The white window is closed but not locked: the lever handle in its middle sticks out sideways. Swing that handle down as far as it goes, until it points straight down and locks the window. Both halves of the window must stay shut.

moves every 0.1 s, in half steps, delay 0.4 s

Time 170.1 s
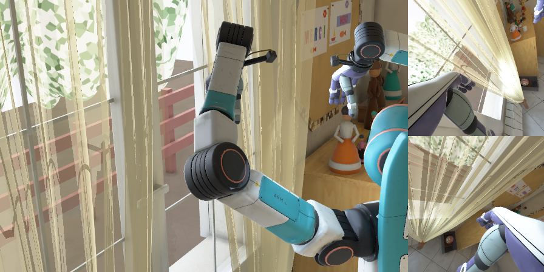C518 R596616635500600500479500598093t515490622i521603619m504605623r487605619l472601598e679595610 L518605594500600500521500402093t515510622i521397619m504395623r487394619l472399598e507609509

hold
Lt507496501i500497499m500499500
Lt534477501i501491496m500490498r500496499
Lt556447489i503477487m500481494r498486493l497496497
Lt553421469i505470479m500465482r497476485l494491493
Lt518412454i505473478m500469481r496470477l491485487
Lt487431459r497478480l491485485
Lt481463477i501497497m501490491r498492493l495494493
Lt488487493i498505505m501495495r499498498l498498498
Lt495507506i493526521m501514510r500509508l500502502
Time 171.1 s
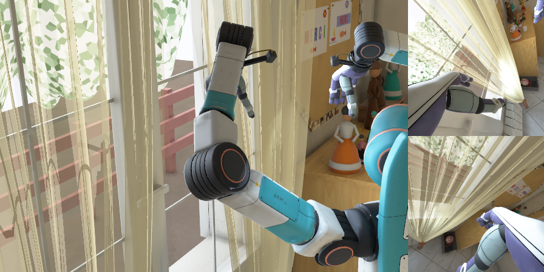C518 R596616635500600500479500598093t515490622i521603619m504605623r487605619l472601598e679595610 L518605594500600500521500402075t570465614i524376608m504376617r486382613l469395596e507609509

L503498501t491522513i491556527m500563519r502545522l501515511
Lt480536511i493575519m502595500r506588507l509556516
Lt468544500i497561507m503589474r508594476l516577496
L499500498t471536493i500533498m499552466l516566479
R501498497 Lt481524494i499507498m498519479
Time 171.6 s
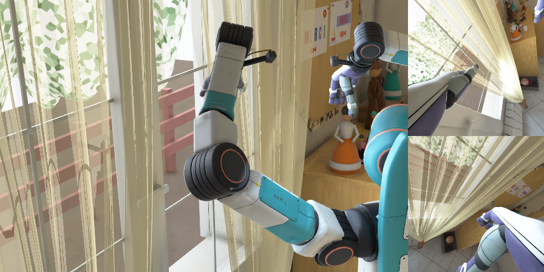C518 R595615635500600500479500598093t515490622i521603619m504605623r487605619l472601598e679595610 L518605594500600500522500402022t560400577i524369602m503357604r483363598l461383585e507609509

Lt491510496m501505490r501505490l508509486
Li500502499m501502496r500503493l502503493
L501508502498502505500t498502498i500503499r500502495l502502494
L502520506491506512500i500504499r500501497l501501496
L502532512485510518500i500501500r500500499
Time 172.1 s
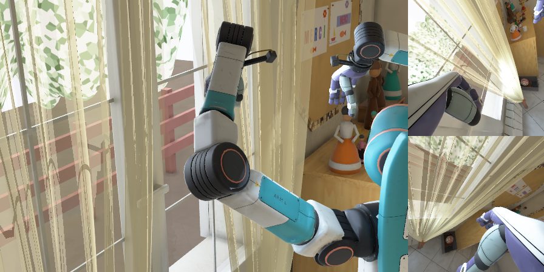C518 R595616635500600500479500598093t515490622i521603619m504605623r487605619l472601598e679595611 L518605594500600500521500402000t525451583i517444621m505462591r491466585l478464580e507609509

L502542516483512523500i500502500l500501499
L502550516479514524500i500502499
L500552513479514524500i500502500
L498550511480514526500
L498550511480514526500i500501500
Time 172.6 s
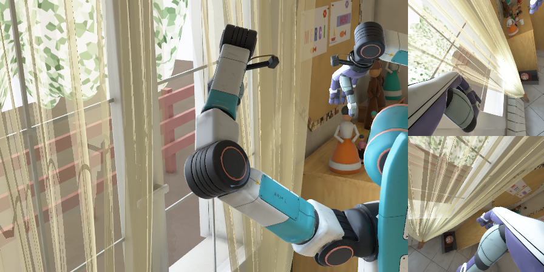C518 R596615635500600500479500598093t515490622i521603619m504605623r487605619l472601598e679595610 L518609595492600494517496402000t522455580i517449620m506463587r491469579l480467572e508608510

L498550511477514525500i500501500
L496548508476516523500i500501500
L495548504476516523500i500499500
L492548503478514523500
L492546501478514523500
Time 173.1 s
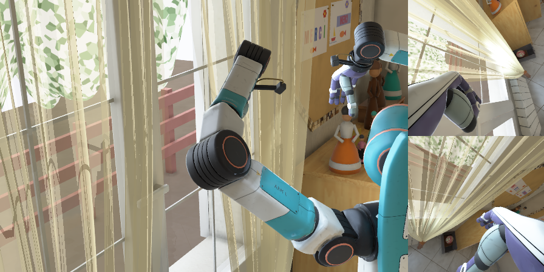C518 R596616635500600500479500598093t515490622i521603619m504605623r487605619l472601598e679595610 L516623599466591478507479402000t522455580i518450619m506463587r491469578l480468571e508605515

L490544497476516521500i500501500
L488542496476516521500i500501500
L486540497476516521500
L486538497475516520500
L485536495474516518500
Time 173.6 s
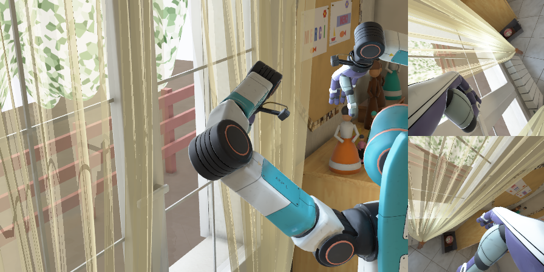C518 R596615635500600500479500598093t515490622i521603619m504605623r487605619l472601598e679595610 L513637600441573465500457410000t522455580i518450619m506463587r491469578l480468571e510602522

L482536492473516518500
L480534490473518518500
R500500500 L477530489474518516500
L474526488474516516500
L473524489472516516500
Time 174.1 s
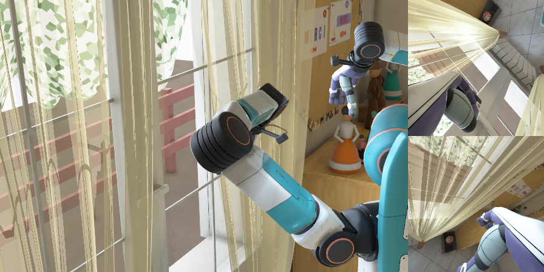C518 R596615635500600500479500598093t515490622i521603619m504605623r487605619l472601598e679595611 L509646599425553460498438422000t522455580i518451619m506463587r491469578l480468571e510600526

L473520489471516515500
L472516487471516513500
L471514485471516513500
L473512484470514511500
L475506483467514510500
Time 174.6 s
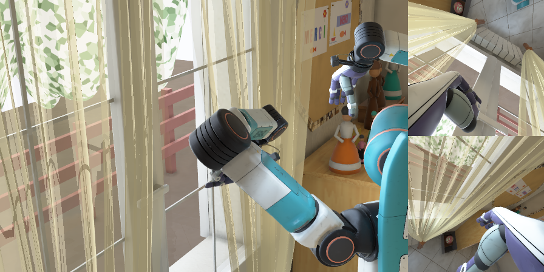C518 R596616635500600500479500598093t515490622i521603619m504605623r487605619l472601598e679595611 L502653596412529463498419442000t522455580i518451619m506463587r491469578l480468571e510600530

L474502482467516510500
L474500482469516509500
L477496476469514507500
L477492476468514505500
R501500502 L479490482468514505500
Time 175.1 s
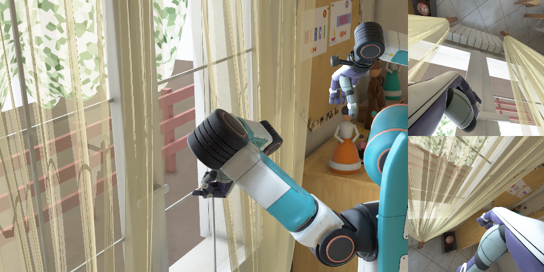C518 R596616635500600500479500598093t515490622i521603619m504605623r487605619l472601598e679595611 L493656592404507472502404471000t522455580i518451619m506463587r491469578l480468571e509601532

R501500504 L480488486467514503500
L479486484467514503500
L480482480467512503500
L480480480467512501500
L479478482466512499500
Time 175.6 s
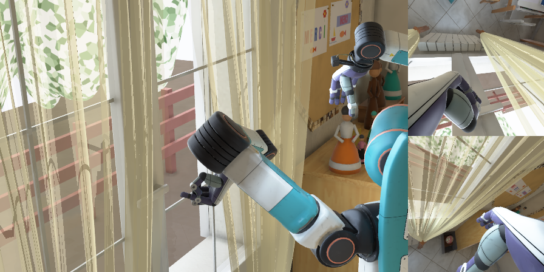C518 R596616635500600500479500598093t515490622i521603619m504605623r487605619l472601598e679595610 L487655587401495485505400498000t522455580i518451619m506463587r491469578l480468571e509601528

L478480487468510501500
L480484490473508501500
R500500500 L481488494481506500500
L484490497487504498500
L489494500491504499500
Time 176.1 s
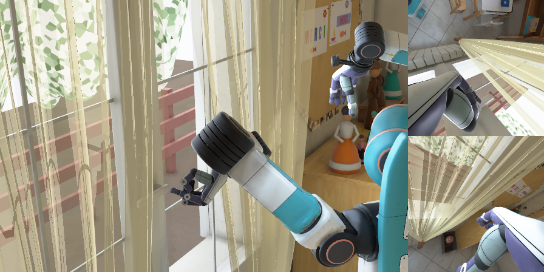C518 R596615635500600500479500598093t515490622i521603619m504605623r487605619l472601598e679595611 L481650583400491500508405529000t522455580i518451619m506463587r491469578l480468571e511600523

L494498500496502499500
hold
L500498500
hold
hold
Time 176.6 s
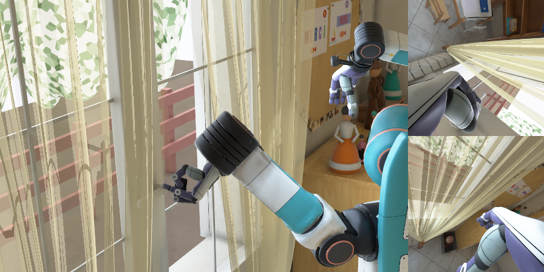C518 R596616635500600500479500598093t515490622i521603619m504605623r487605619l472601598e679595611 L476647582401492507510411545000t522455580i518451619m506463587r491469578l480468571e513599521

L498500501498502501500
L483498506493504498500
L468496511488508496500
L462502512480512492500
L463514509475516490500
L476526504480514490500
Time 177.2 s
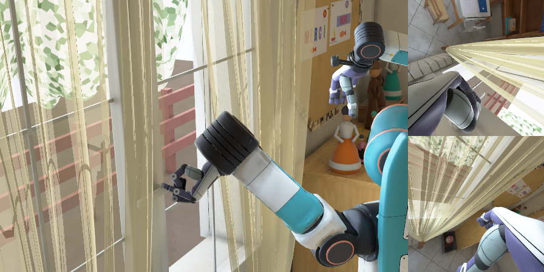C518 R596616635500600500479500598093t515490622i521603619m504605623r487605619l472601598e679595611 L475647582401492508510412546000t522455580i518451619m506463587r491469578l480468571e513599521

L489536500486510490500
L497542497486508490500
L499546498488508490500
L501552502490506489500i499496502
L503552508489506487500i499495502
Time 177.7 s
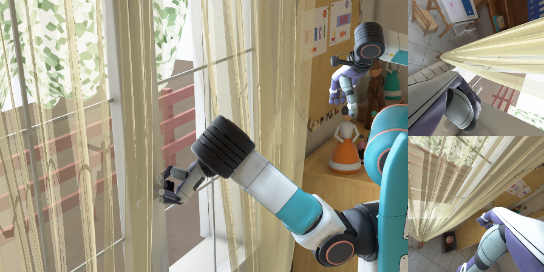C518 R596616635500600500479500598093t515490622i521603619m504605623r487605619l472601598e679595611 L466650586402502519510420559000t522455580i518451619m506463587r491469578l480468571e511601521

L507550514491506486500i499494502
L510546522493504487500i499493502
L514540527493504487500i499492503
L518536532495504487500
L518532538498504488500i499494502
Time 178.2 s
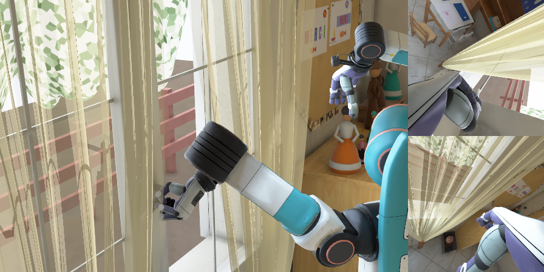C518 R596616635500600500479500598093t515490622i521603619m504605623r487605619l472601598e679595611 L466662586404514525507427567000t522456580i519455618m506463587r491469578l480468571e507605523

L519526542499504490500t499500500
L516518539499504492500
L510510535499502492500i499498500
L505506526500500494500t498501501
L504504522501500496500t498502501i499503499
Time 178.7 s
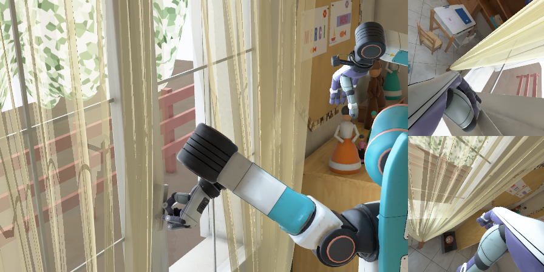C518 R596615635500600500479500598093t515490622i521603619m504605623r487605619l472601598e679595611 L471673593407526527501430571000t522455580i518448620m506463587r491469578l480468571e502608532

Li500505499
Lt498503501i500506498
Lt498503502i500507498
Lt498504502i500508497
L500504517i500510497
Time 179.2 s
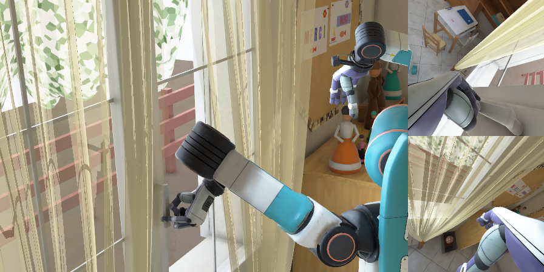C518 R596615634500600500479500598093t515490622i521603619m504605623r487605619l472601598e679595611 L474675598409531528499430572000t522453579i517443621m506463588r491469578l480468571e502608538

L489502500498498494500t497504502
L484500478495494493500i501512496
L502496459493488492500i501509497
L534490446492488490500i500503499
L566482442493490492500t500499500i499497501
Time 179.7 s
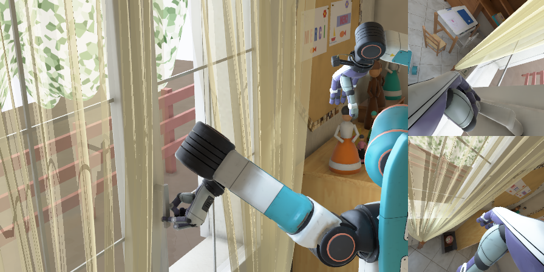C518 R596615634500600500479500598093t515490622i521603619m504605623r487605619l472601598e679595611 L474675597409531528499430572000t521454579i517445621m506463587r491469578l480468571e502608537

L583480447496492495500t501499500i499496501
L574484459497494497500
R499500503 L554488472497496497500t500499500
L528494484
hold
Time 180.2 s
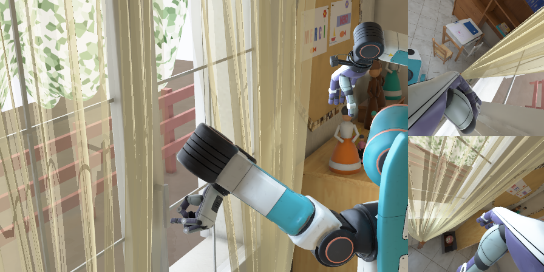C518 R595615635500600500479500598093t515490622i521603619m504605623r487605619l472601598e679595611 L483673585410539520488435575000t521456580i518452619m506464587r491469578l480468571e504607529

L502498499
hold
hold
hold
hold
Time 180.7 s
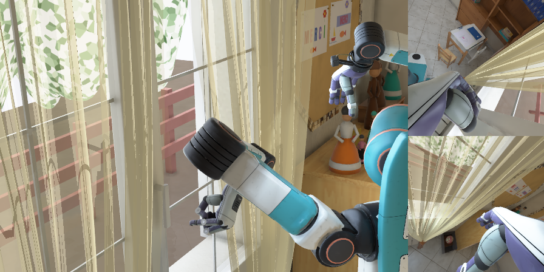C518 R596616635500600500479500598093t515490622i521603619m504605623r487605619l472601598e679595611 L493671580410541517486436576000t522455580i518450619m506463587r491469578l480468571e507604526

hold
hold
hold
hold
hold
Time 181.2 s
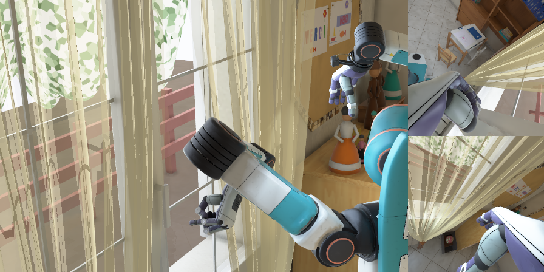C518 R596616635500600500479500598093t515490622i521603619m504605623r487605619l472601598e679595611 L493671580410541517486436576000t521455580i518450619m506463587r491469578l480468571e507604527

hold
hold
hold
hold
hold
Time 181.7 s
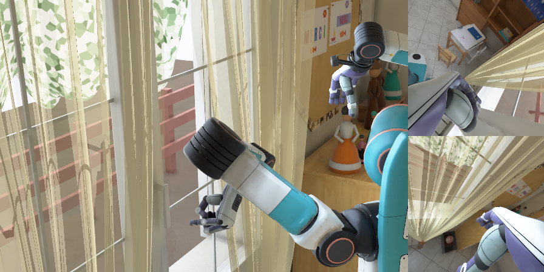C518 R596616635500600500479500598093t515490622i521603619m504605623r487605619l472601598e679595611 L493671580410541517486436576000t521455580i518450619m506463587r491469578l480468571e507604527

done
